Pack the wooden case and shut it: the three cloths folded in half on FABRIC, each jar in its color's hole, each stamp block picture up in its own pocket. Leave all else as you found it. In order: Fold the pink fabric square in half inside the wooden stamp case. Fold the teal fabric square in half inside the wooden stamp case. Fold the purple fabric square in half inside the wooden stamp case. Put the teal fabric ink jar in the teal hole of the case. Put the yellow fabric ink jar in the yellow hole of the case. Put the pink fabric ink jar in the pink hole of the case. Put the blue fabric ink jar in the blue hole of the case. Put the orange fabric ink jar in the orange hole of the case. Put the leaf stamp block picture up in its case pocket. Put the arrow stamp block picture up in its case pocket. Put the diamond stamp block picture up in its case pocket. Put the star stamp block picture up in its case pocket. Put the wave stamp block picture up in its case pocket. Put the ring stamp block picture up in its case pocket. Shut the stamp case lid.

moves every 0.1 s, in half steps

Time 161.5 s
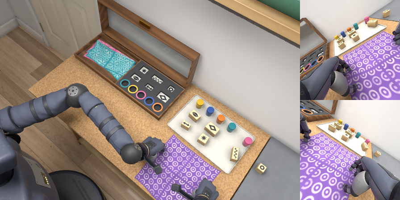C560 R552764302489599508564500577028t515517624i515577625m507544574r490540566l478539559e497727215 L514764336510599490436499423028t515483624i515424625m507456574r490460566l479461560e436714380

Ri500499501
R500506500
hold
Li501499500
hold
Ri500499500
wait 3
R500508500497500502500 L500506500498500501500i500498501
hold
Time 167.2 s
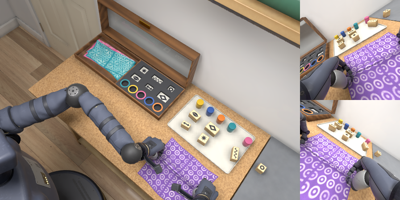C560 R552764303489599508564501577000t516540622i516556624m507545563r490543556l478542551e497727215 L514764336510599490436499423000t516455622i516439624m507455563r490457556l478458551e436715380

L502508499t500493498
hold
hold
Li501509497
Lt501493497
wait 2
R500502500 L500500500
R501494502 L500492500
R501482502 L500480500
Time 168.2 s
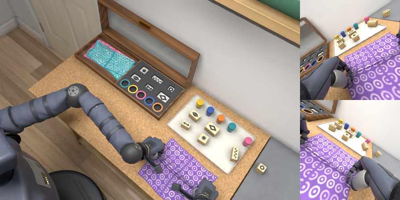C560 R552764302488599508564502577000t516540622i516556624m507545563r490543556l478542551e497727215 L514764336510599490436498423000t516454622i516440624m507455563r490457556l478458551e436714380

R501468502 L500470500
R500456503 L498458501
R498452504 L498452501
R498448504502500499500 L500448503
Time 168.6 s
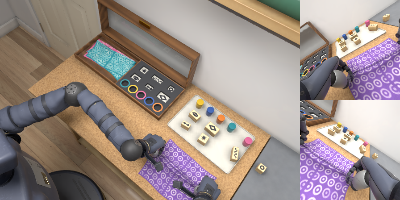C560 R552756303488599508564502577000t516540622i516556624m507545563r490543556l478542551e498725217 L514756336510599490436498423000t516454622i516440624m507455563r490457556l478458551e436711379

R498446504 L500446503503500500500
R497442502 L497444502
R494444505 L494444502e491462494
R492446506 L492446506500502500500e486454498
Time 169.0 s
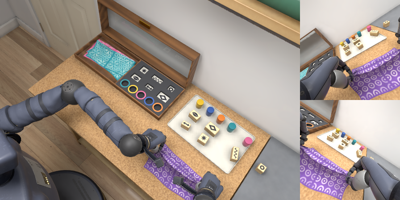C560 R552744304489599508564501577000t516540622i516556624m507545563r490543556l478542551e499722219 L514744337509599491436499423000t516454622i516440624m507455563r490457556l478458551e435704378

R489446506500502500500 L490444507e483452501
R486446508 L488446507500502500500e483458501
R485446507500502500500 L488446507500502500500e481458502
R485450507500502500500 L488450507500502500500e480456500
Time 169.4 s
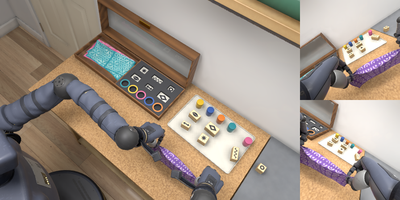C560 R549733305489599509565501576000t516540622i516556624m507545563r490543556l478542551e500719221 L512732338509599491435499424000t516454622i516440624m507455563r490457556l478458551e431695378

R485454507500502500500 L488454507500502500500e481464502
R488462507500502500500 L488462504e487478503
R491468504 L491468504500502500500e490486503
R494478505 L494478505
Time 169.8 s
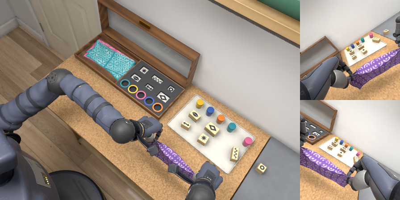C560 R546724306489599509566500575000t516540622i516556624m507545563r490543556l478542551e501716224 L509724339509599491434499425000t516454622i516440624m507455562r490457556l478458551e428689378

R494484502 L495484504
L498490501
hold
R500500500
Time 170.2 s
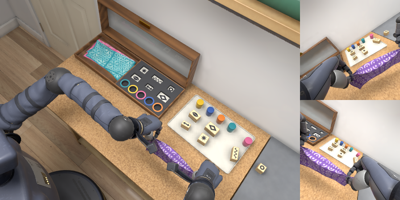C560 R546722307489599509566500575000t516540622i516556624m507545563r490543556l478542551e501715224 L509722340509599491434499425000t516454622i516440624m507455563r490457556l478458551e427688378

hold
hold
hold
hold
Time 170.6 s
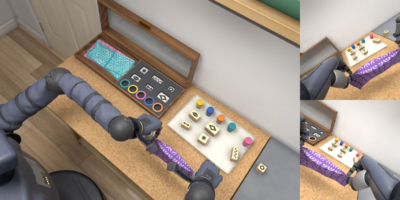C560 R546722307489599509566501575000t516540622i516556624m507545563r490543556l478542551e501715224 L509722340509599491434499425000t516454622i516440624m507455563r490457556l478458551e427688378

R500500500500502500500
hold
hold
hold
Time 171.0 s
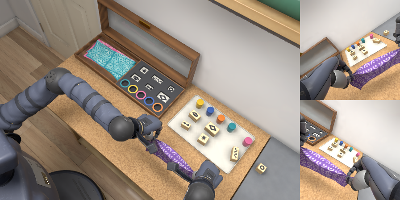C560 R546722307489599509566501575000t516540622i516556624m507545563r490543556l478542551e501715224 L509722340509599491434499425000t516454622i516440624m507455563r490457556l478458551e427688378

hold
hold
hold
hold
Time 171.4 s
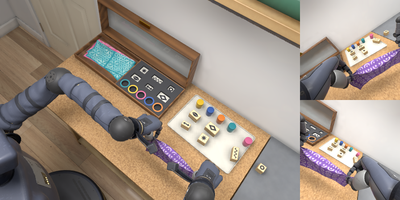C560 R546722307489599509566501575000t516540622i516556624m507545563r490543556l478542551e501715224 L509722340509599491434499425000t516454622i516440624m507455563r490457556l478458551e427688378

hold
hold
hold
hold
hold
hold
hold
hold
hold
hold
hold
hold
hold
hold
hold
Ri502491497
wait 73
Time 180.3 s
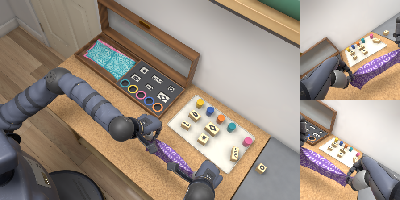C560 R546722307489599509566501575000t516540623i517555624m507545563r490543556l478542551e501715224 L509722340509599491434499425000t516454622i516440624m507455563r490457556l478458551e427688378

hold
hold
hold
hold
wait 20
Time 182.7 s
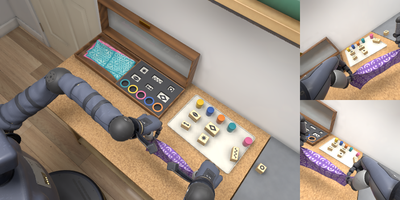C560 R546722307489599509566501575000t516540623i517555624m507545563r490543556l478542551e501715224 L509722340509599491434499425000t516454622i516440624m507455562r490457556l478458551e427688378

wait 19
B501500501
B504500511
B510500528
R500500507 L499500506 B517501546
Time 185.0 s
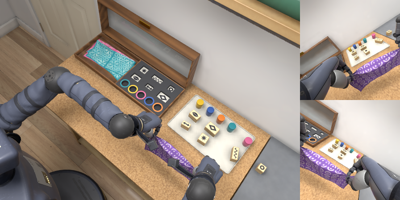C560 R547722313489599509564500577000t516540623i517555624m507545563r490543556l478542551e505715230 L508721344510599491436500423000t516454622i516440624m507455562r490457556l478458551e426688381

B522501558
R500502510 L499502508 B524501564
B524501565
R497498500500498500500 B523501560
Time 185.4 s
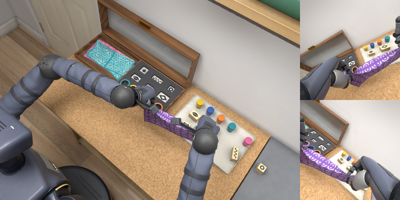C560 R548722350487599506549501587000t516540623i517555624m507545563r490543556l478542551e522715260 L504722375511599493451499413000t516454622i516440624m507455562r490457556l478458551e416688395

R499498498 B519501549
B512501532
R500498493 L501498494 B505500514
R499496488502502499500
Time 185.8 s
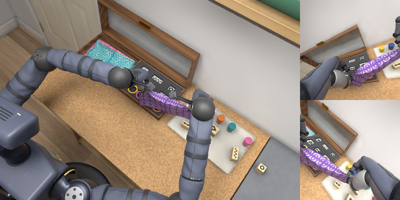C560 R545722372487599504539501592000t516540623i517555624m507545563r490543556l478542551e529715279 L500722391512599493460499408000t516454622i516440624m507455562r490457556l478458551e410688402

hold
hold
hold
hold
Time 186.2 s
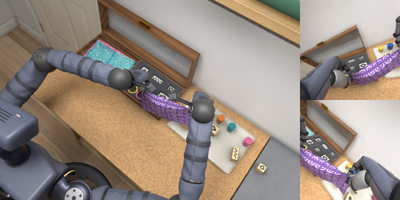C560 R546722370487599505540500592000t516540623i517555624m507545563r490543556l478542551e529715278 L500722390512599494460499408000t516454622i516440624m507455562r490457556l478458551e411688401

hold
hold
hold
hold
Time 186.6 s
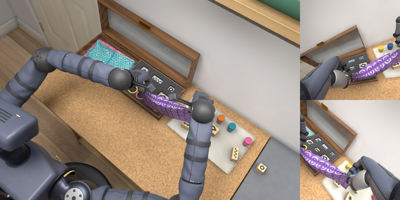C560 R546722370487599505540500592000t516540623i517555624m507545563r490543556l478542551e529715278 L500722390512599494460499408000t516454622i516440624m507455562r490457556l478458551e411688401

hold
hold
hold
hold
